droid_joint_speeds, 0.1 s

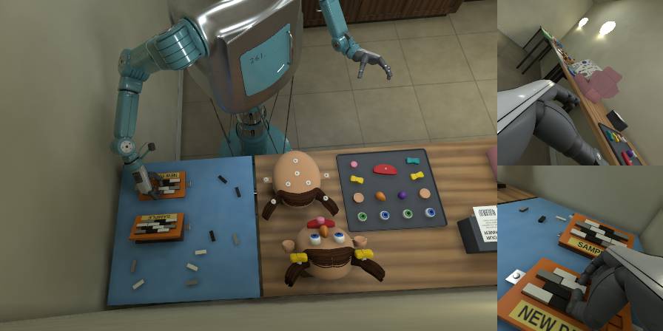R joints -50 14 48 98 87 -40 -24, 117 -522 12, 25 32 -91, 79 -61 0, 2, tips 18 34 106, 18 58 109, 6 45 64. L joints -36 41 -7 83 38 47 92, 302 410 79, 77 -63 0, -63 -77 2, 96, tips 15 12 123, 21 -106 124, 4 -106 125. Torso joints 437. Base. Camera 648 -445 1114, -33 20 -92, 63 77 -6

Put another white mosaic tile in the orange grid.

[0.00, 0.00, 0.00, 0.00, 0.00, 0.00, 0.00, 0.95, 0.000, -0.010, 0.004, -0.004, 0.013, 0.003, 0.000, 0.000, 0.000, 0.00, 0.00, 0.00, 0.00, 0.00, 0.00, 0.00, 0.00, 0.000, 0.000, 0.000, 0.000, 0.000, 0.000, 0.000, 0.000, 0.000, 0.000, 0.000, 0.000, 0.00]
